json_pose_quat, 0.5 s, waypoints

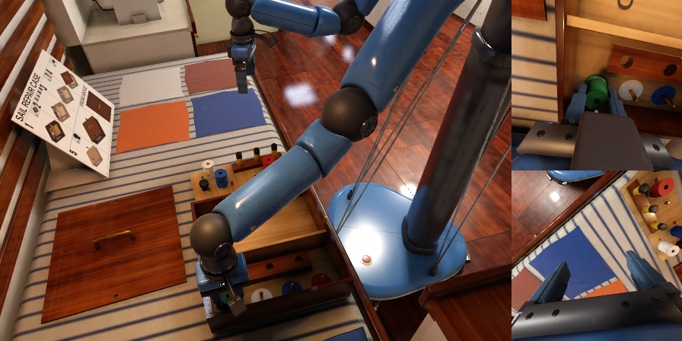R 531 3 937, 0 0 -100, 0 100 0, 94. L 443 611 779, -1 1 -100, -91 -42 1, 35. Base. Camera 271 922 1484, 19 -69 -70, -98 -21 -7
{"right": {"position": [0.531, 0.003, 0.937], "rotation": [0.000, 0.000, -1.000, 0.000], "gripper": 0.094}, "left": {"position": [0.443, 0.611, 0.779], "rotation": [0.000, -0.844, 0.536, 0.005], "gripper": 0.035}, "base": [0.000, 0.000, 0.000]}

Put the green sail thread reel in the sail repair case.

{"right": {"position": [0.532, 0.003, 0.937]}, "left": {"position": [0.443, 0.612, 0.778], "rotation": [-0.001, -0.844, 0.537, 0.005], "gripper": 0.045}}
